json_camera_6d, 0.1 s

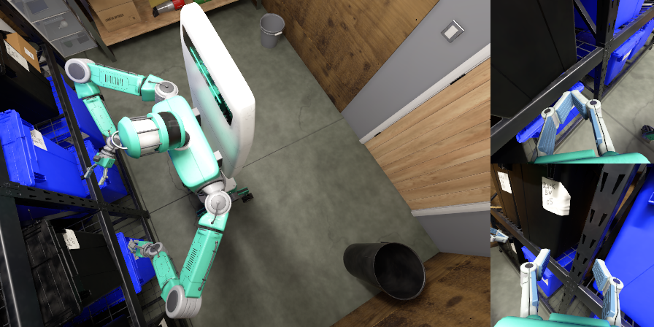R -764 82 1108, -44 90 -7, -90 -43 9, 71. L -608 437 1165, -88 2 48, 14 -95 29, 0. Base. Camera 2130, 4 -29 -96
{"right": {"position": [-0.764, 0.082, 1.108], "rotation": [-0.056, -0.099, -0.993, -0.897, -0.431, 0.094], "gripper": 0.071}, "left": {"position": [-0.608, 0.437, 1.165], "rotation": [-0.463, -0.324, -0.825, 0.136, -0.946, 0.295], "gripper": 0.000}, "base": [0.000, 0.000, 0.000]}

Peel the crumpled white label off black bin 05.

{"right": {"position": [-0.756, 0.081, 1.062], "rotation": [-0.020, -0.183, -0.983, -0.905, -0.415, 0.095], "gripper": 0.076}, "left": {"position": [-0.608, 0.437, 1.165], "rotation": [-0.463, -0.324, -0.825, 0.136, -0.946, 0.295], "gripper": 0.000}, "base": [0.000, 0.000, 0.000]}
